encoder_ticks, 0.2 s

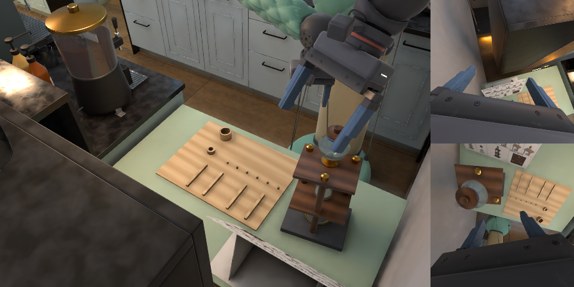R joints 101 13 -101 91 -80 82 -134, 770 141 491, 0 0 -100, 50 -87 0, 75. L joints 124 -12 134 51 71 62 123, 1131 296 773, 56 -20 -81, -40 -91 -6, 110. Torso joints 901. Camera 1534 449 1164, -53 -46 -72, -60 80 -7
3202,2199,904,3082,1142,2979,522,75,3456,1908,3570,2627,2854,2756,3449,110,901

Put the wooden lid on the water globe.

3203,2253,903,3125,1135,2980,511,80,3456,1909,3570,2627,2854,2756,3449,110,901
